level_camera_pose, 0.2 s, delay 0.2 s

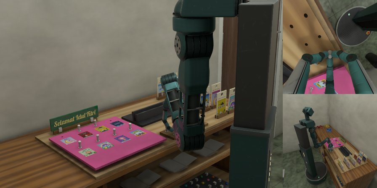R 121 621 1432, 0 100 0, -32 0 -95, 9, tips 0 -13 152, 12 7 152, -11 6 152. Base. Camera 676, -1 30 95, 100 4 0
R530655608500600500468500405009t500500500i500500500m500500500 B500500500

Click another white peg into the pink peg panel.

R530655608500600500468500405000t500505498i494497498m505497497
